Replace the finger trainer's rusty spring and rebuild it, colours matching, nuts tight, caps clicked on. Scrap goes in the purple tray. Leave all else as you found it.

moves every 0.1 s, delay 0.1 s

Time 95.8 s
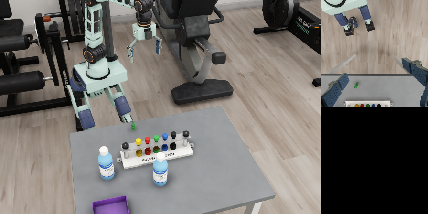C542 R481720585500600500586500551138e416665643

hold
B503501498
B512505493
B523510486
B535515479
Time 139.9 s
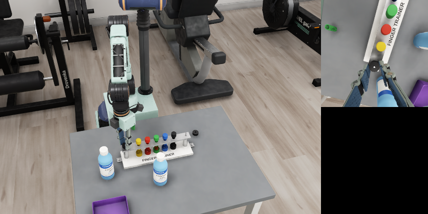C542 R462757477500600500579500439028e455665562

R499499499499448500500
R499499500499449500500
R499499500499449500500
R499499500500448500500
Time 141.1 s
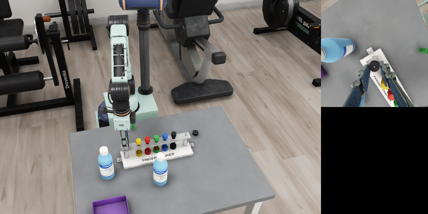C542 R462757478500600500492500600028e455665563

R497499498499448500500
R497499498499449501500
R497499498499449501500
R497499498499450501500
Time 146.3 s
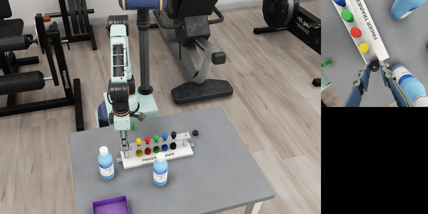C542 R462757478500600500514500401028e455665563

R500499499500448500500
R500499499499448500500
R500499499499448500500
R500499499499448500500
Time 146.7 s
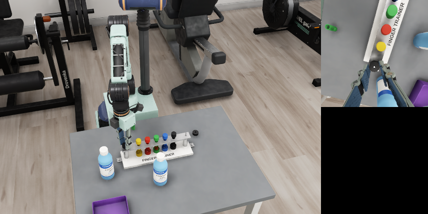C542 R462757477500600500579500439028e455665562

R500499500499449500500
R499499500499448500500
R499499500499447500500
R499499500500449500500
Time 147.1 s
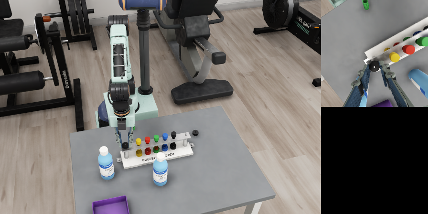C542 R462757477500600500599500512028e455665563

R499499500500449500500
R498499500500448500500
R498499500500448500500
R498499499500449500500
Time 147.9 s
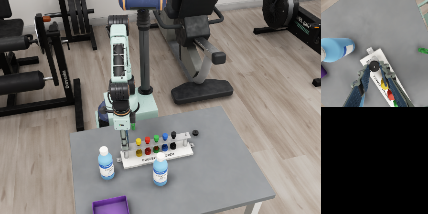C542 R462757478501600500491500600028e455665563

R497499498499449501500
R497499498499449501500
R498499498499449501500
R498499498499450500500
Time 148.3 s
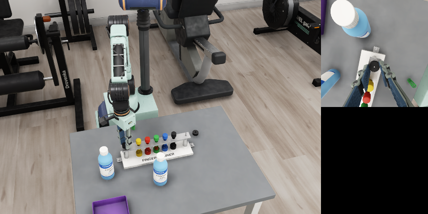C542 R462757478501600501425500566028e455665562

R498499497499457500500
R498499497498467500500
R498499497498481500500
hold
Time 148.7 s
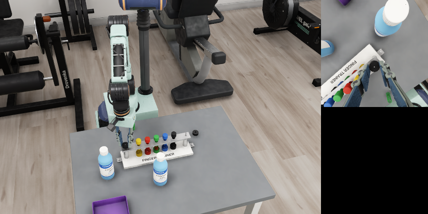C542 R462757478500600501401500514028e455665562

R498499497499499500500
hold
R500500500500500500500
hold
hold
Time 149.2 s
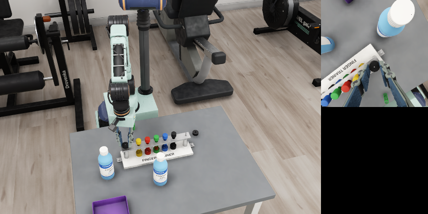C542 R462757478500600501401500511028e455665562

hold
R499500498499514500511
R498500497499528500500
R498500498500540500500
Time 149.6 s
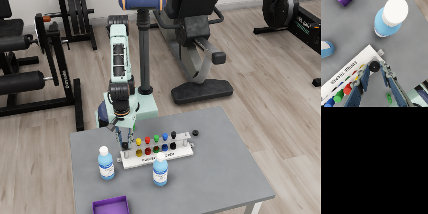C542 R462757477500600500403500525034e455665563

R500500500500547500500
R501500501500550500500
R500500501500551500500
R500500500500552500500
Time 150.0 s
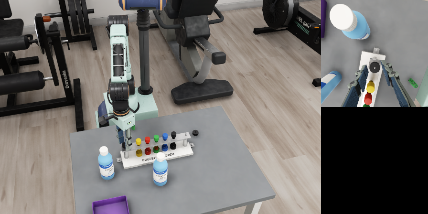C542 R462757477500600500441500581039e455665563

R500500500500552500500
R500500500500551500500
R500500500500552499500
R500500500500552499500
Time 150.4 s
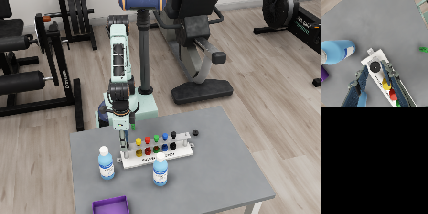C542 R462757477500600499514501599039e455665563

R500500500501552500500
R500500500501552500500
R500500500500551500500
R500500500500552500500
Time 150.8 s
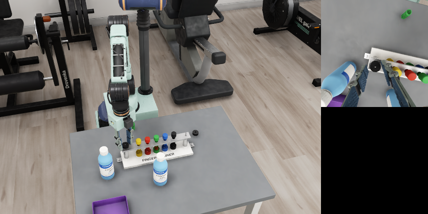C542 R462757477500600500579500561039e455665562

R501500500500552500500
R501500500500552500500
R500500500500551499500
R500500500500552499500
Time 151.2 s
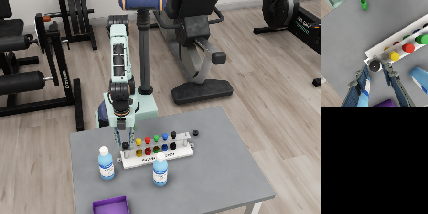C542 R462757477500600500599500488039e455665563

R500500500500552500500
R500500500500551500500
R500500500500551500500
R500500500500552500500
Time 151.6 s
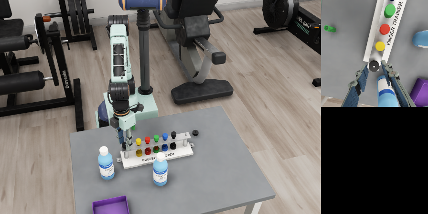C542 R462757477500600500563500423039e455665563

R500500500500550500500
R500500500500541499500
R500500500500530499478
R500500500500518500500
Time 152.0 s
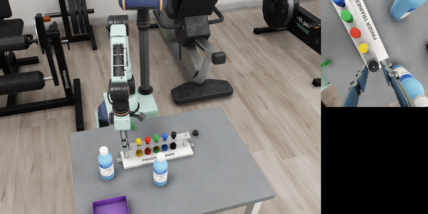C542 R462757477500600500502500400039e455665563

hold
R500500500500491500500
R499499498500475500500
R499499498500461500500
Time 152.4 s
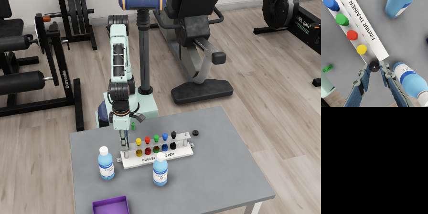C542 R462757478500600500501500400027e455665563

R499499498499452500500
R499499499499448500500
R499499499499447500500
R499499499499447500500
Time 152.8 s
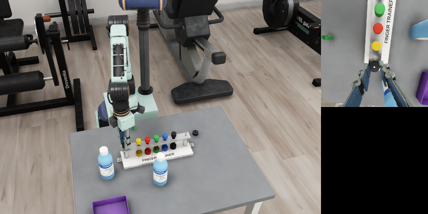C542 R462757478500600500565500424027e455665562

R499499499499448500500
R499499499499448500500
R499499499499448500500
R499499499499448500500
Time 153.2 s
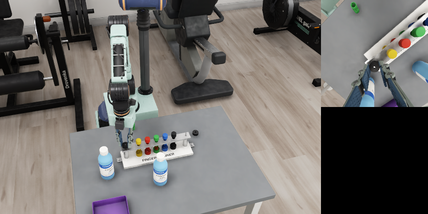C542 R462757478500600500600500492027e455665562

R499499499499449500500
R498499499499448500500
R499499499499447500500
R499500499499448501500
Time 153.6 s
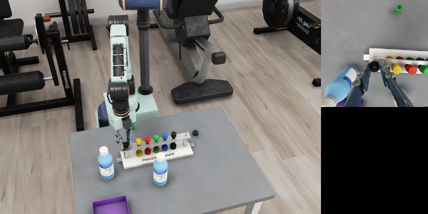C542 R462757478501600500577499563027e455665563

R499500499500448501500
R498500499500448500500
R498500499499448500500
R498500499499449500500
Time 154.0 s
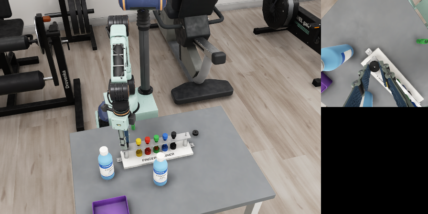C542 R462757478501600501511499599027e455665562

R498500499499448501500
R498500498499448501500
R498500498499448501500
R498499498499448501500
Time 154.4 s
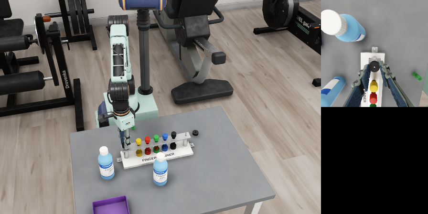C542 R462757478501600500439500579027e455665563

R498499498499449500500
R498498498499457500500
R499497498499467501500
R499498498499480501500
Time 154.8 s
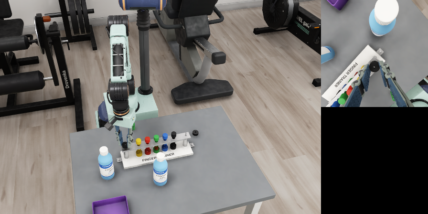C542 R462756478501600501403501523027e455665562

hold
hold
hold
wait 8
Re504500501
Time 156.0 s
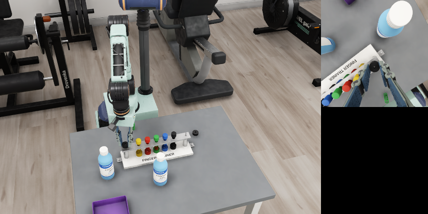C542 R462756478500600500401500512027e455665563

hold
hold
hold
R499494498499502500500
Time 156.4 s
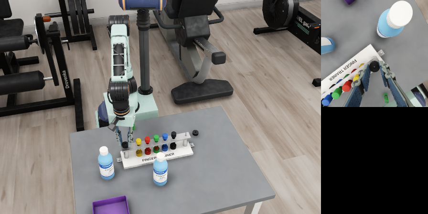C542 R462756478500600500401500511027e456665563

R498489499499503500500
R496483500499504500500
R493481504500506500500
R485485513500508500500e483499514
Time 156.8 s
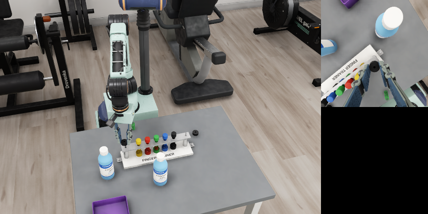C542 R461751478500600500401500516027e455665564

R476492521500511500500
R466501530501515500500
R463508532501517500500
R467517528501518501500
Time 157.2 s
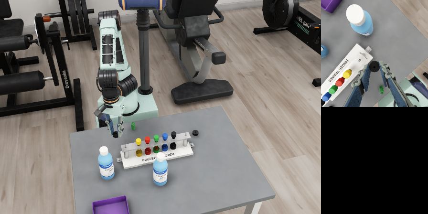C542 R450749487501600499406501533027e445664573

R471526526500517501500
R476535520500517500500
R483540514500515500500
R491541508501512501500
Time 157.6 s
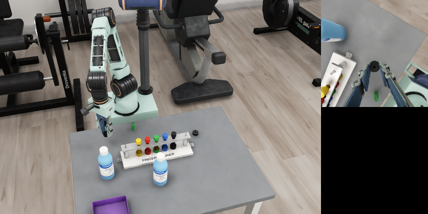C542 R438761497501600499417501556027e437666582

R496537504500510501500
R498526501
R499515500500502500500
R500507500
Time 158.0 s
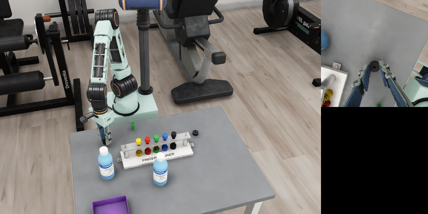C542 R436775499500600500424500565027e441665578

hold
hold
hold
R500500500
R500502500
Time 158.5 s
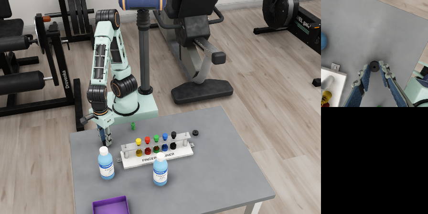C542 R436776499500600500425500566027e442665577

R500504500
R500505500
R500504500
R500500500
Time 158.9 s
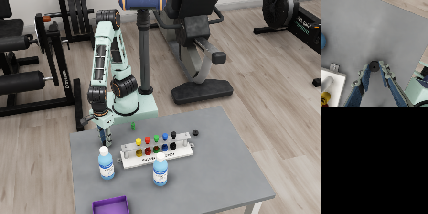C542 R436777499500600500424500566027e443665576

hold
hold
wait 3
R500500500500500500516
hold
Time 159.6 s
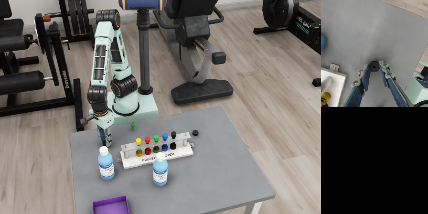C542 R436777499500600500424500566027e442665576

hold
hold
R500499499
R500493500
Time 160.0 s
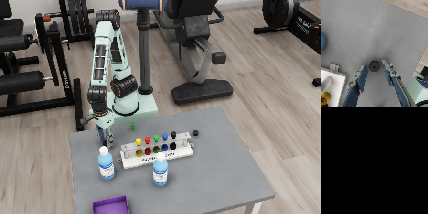C542 R436777499500600500424500566043e442665576

R500486500
R501477500499502500500
R504469499500505500503
R512462498500508500503
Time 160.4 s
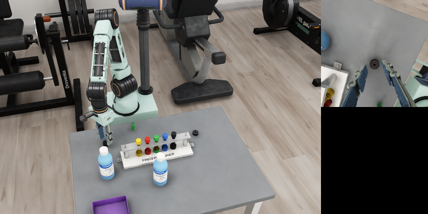C542 R437771499500600500425500566043e440665580

R522459495500510500500
R532462493500512500500
R540469491501513500500
R546478490501514499500
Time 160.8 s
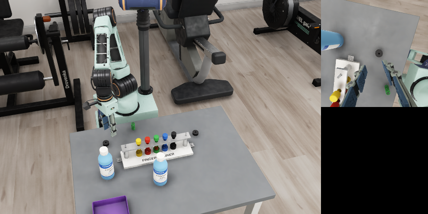C542 R445755497500600499436501576046e438666584

R549486489501514499503
R551491489501514499500
R551495489500514499500
R552498489500513499500
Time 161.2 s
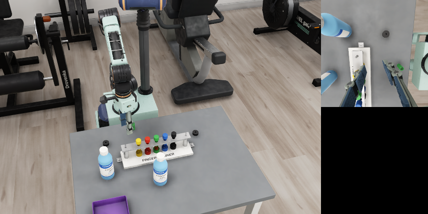C542 R466747493500600500453500588049e445665577

R550500489500512500500
R547501489500510500500
R541502491500508499500
R527504494500505499500
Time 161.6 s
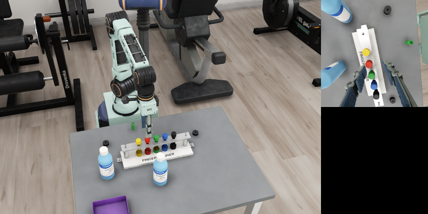C542 R487747488499600500470500595049e454664568

R515506497499503499500
R506504499
hold
hold
